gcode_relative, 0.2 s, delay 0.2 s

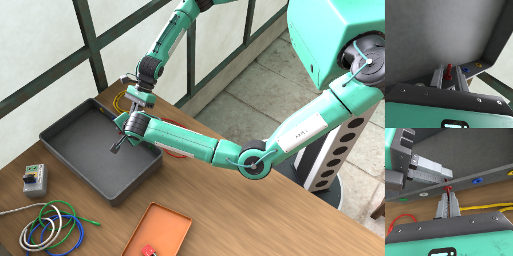R 724 -58 52, 48 53 -70, 58 -79 -20, 5. L 763 -20 50, 29 -55 -78, 46 -63 62, 24. Base. Camera 703 832 1145, -14 -59 -79, -98 22 1

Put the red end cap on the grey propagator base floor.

T1 G91 G1 X0.0 Y-0.1 Z0.4 A0.0 B0.0 C0.0 S0.0
